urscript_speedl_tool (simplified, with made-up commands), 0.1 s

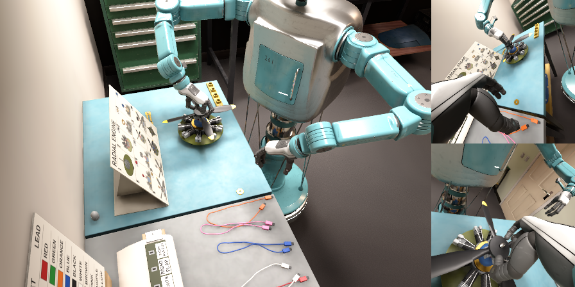R -49 842 975, 2 100 7, 88 1 -48, 26, tips 16 19 106, 16 76 108, 6 44 63. L 197 788 659, 0 100 0, 88 0 -48, 63, tips 15 -8 125, 22 -86 126, 4 -85 125. Base. Camera 962, 1 72 69, 100 -2 0

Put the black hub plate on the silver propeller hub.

right: speedl(in_tool([0.004, -0.002, -0.033, 0.00, 0.00, 0.00]), a=5)
right: rq_move(178)
right: set_thumb([0.005, -0.010, 0.007])
right: set_index([0.000, 0.012, 0.002])
right: set_middle([0.000, 0.000, 0.000])
left: speedl(in_tool([0.000, 0.000, 0.000, 0.00, 0.00, 0.00]), a=5)
left: rq_move(88)
left: set_thumb([0.000, 0.000, 0.000])
left: set_index([0.000, 0.000, 0.000])
left: set_middle([0.000, 0.000, 0.000])
set_base([0.000, 0.000, 0.00])
